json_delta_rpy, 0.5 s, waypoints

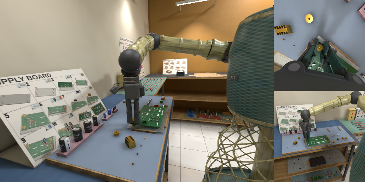R 684 156 66, 1 0 -100, 12 -99 0, 17. Base. Camera 627 648 300, 7 -97 -24, -100 -6 -5

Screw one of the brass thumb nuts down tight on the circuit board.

{"arm": {"position": {"x": -1.1, "y": 0.1, "z": -1.1}, "rotation": {"roll": 0.2, "pitch": 0.4, "yaw": -59.1}, "grip": 0.11}, "base": {"forward": -0.1, "left": 0.0, "turn_left": 0.0}}
